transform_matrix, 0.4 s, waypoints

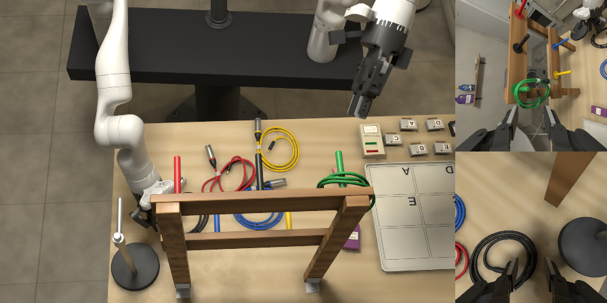R 688 -109 868, 28 25 -93, 66 -75 0, 40. L 625 277 1339, 80 -27 -54, -57 -4 -82, 40. Camera 1172 37 2215, -45 0 -89, -3 100 2
right matrix: 0.696 0.661 0.281 0.688 0.613 -0.751 0.246 -0.109 0.374 0.001 -0.927 0.868; gripper: 0.040
left matrix: -0.202 -0.572 0.795 0.625 -0.961 -0.042 -0.274 0.277 0.190 -0.819 -0.541 1.339; gripper: 0.040

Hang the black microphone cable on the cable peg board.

right matrix: 0.694 0.660 0.289 0.695 0.611 -0.752 0.250 -0.108 0.382 0.003 -0.924 0.858
left matrix: -0.196 -0.569 0.798 0.626 -0.960 -0.053 -0.274 0.277 0.198 -0.820 -0.536 1.339
